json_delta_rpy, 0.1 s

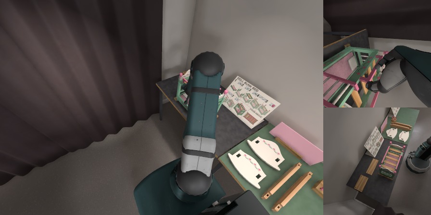R 567 -387 361, 7 -68 -73, 99 13 -3, 25, tips 15 19 124, 15 75 125, 6 43 74. Base. Camera 9 139 1050, 57 -29 -77, -45 -89 0

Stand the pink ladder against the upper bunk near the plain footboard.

{"arm": {"position": {"x": -0.3, "y": 0.3, "z": 0.3}}}
